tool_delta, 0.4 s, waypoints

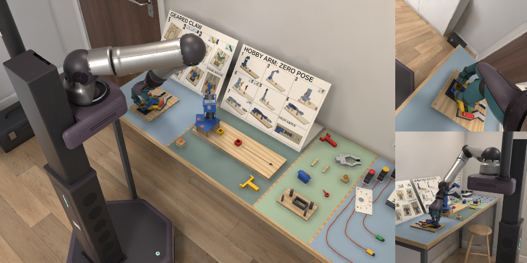R -280 1190 1339, 1 100 0, -81 1 58, 24, tips 14 28 124, 24 66 125, 6 67 125, -10 40 61, -21 40 56. Base. Camera 1248, -2 72 70, 100 3 0

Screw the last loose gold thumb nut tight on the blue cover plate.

R499501504499500442501t500500500i500501500m500499500r500500504l500500503 B500500500
